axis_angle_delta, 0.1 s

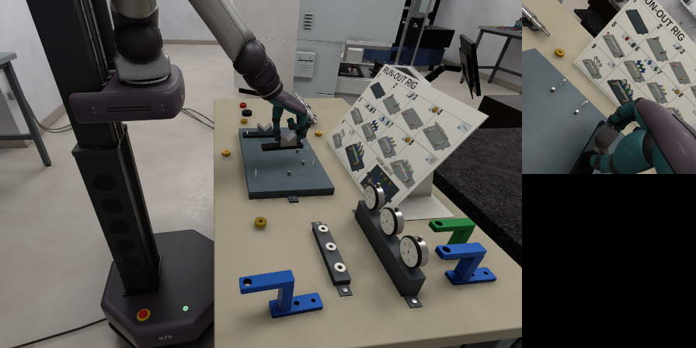R 415 -194 977, 0 -3 -100, 99 11 0, 39, tips 20 23 127, 21 78 127, 3 76 128, -10 41 66, -22 39 59. Base. Camera 197 -904 1331, 17 82 -55, 98 -18 4

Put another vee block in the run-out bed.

position: -3.3 -4.7 -0.3; rotation: -0.04 0.00 -1.00 5.0; gripper: 2.5; thumb: 0.0 3.3 -1.0; index: 0.0 -1.6 -0.2; middle: 0.1 -1.5 -0.4; ring: 0.0 0.0 0.0; little: 0.0 0.0 0.0
base: 0.0 0.0 0.0
